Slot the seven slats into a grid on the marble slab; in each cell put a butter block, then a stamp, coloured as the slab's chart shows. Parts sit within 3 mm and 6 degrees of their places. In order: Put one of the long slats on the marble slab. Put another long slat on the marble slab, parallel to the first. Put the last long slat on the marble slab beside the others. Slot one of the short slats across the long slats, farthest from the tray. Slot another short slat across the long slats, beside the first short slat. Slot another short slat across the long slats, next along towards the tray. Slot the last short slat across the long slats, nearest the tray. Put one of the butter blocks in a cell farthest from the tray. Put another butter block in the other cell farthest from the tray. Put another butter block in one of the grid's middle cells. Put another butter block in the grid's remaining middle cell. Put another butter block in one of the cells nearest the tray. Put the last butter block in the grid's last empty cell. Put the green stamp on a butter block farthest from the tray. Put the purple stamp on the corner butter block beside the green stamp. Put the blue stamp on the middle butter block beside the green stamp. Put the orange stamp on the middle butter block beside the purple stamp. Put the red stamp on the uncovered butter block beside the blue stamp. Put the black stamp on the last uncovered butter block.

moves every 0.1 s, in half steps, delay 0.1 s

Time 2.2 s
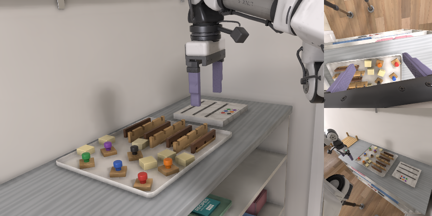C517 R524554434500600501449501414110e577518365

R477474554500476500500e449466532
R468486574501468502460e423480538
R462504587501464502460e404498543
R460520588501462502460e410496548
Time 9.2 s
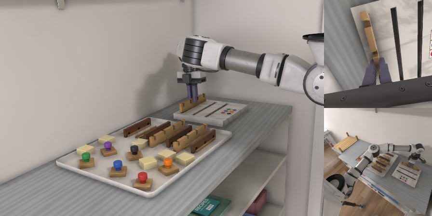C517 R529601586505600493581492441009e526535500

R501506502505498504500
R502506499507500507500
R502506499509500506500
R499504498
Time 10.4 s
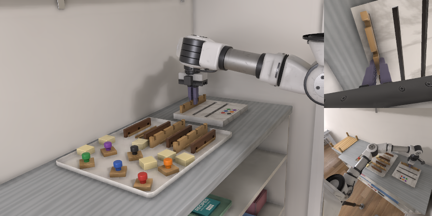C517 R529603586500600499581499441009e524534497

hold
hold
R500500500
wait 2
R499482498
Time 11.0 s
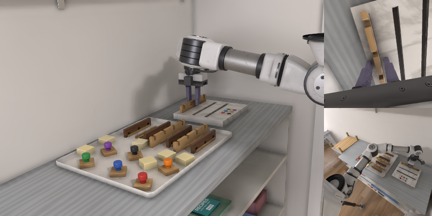C517 R529603586500600499581499441027e524535497

R496464490
R487456463
R476460435
R466470415
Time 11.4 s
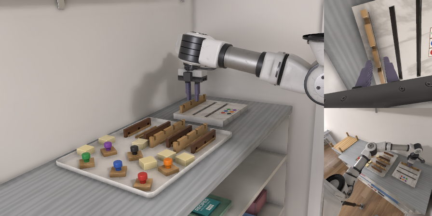C517 R528597583500600499581499441027e523531493

R463482405
R460490400
R460494398
R460496398
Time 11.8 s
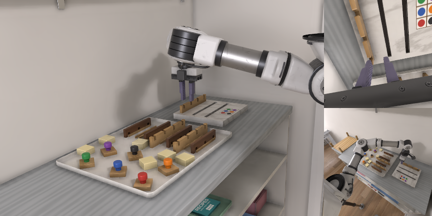C517 R520592564500600500581500441027e515526474

R461496399
R460498400
R460500398
R460502398
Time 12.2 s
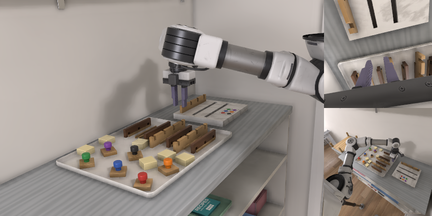C517 R512591543501600500581499441027e512524452

R461506402
R464516412
R470524425
R480528449
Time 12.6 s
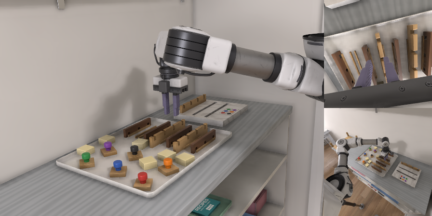C517 R504593522501600500581500441027e513524433

R488526472
R496516490
hold
R500500500
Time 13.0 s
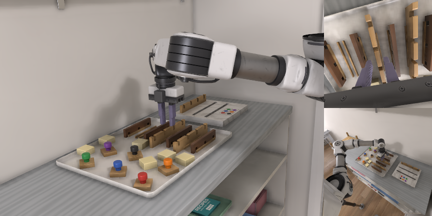C517 R501598515501600500581499441027e514527426

hold
R500502500
R500516500
R501530502
R501534502
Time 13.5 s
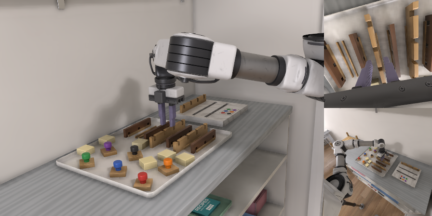C517 R501599515501600500581499441027e514527426

R500528500500500500473
R499518498
R500508500
hold
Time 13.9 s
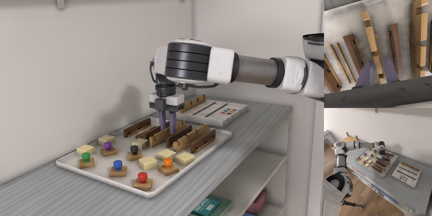C517 R502605515501600500581499441027e513530427

R500500500
hold
hold
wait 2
R500480500
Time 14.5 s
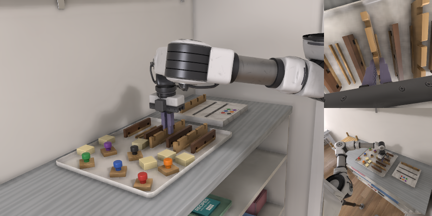C517 R502605515501600500581499441009e513530427

R502458503
R513446520
R527450540497500499500
R541462566
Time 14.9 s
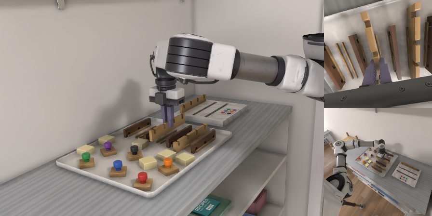C517 R502598516501600500581499441009e513527428

R551474583497500499500
R558486594498500497500
R559492595
R556496595499500498500
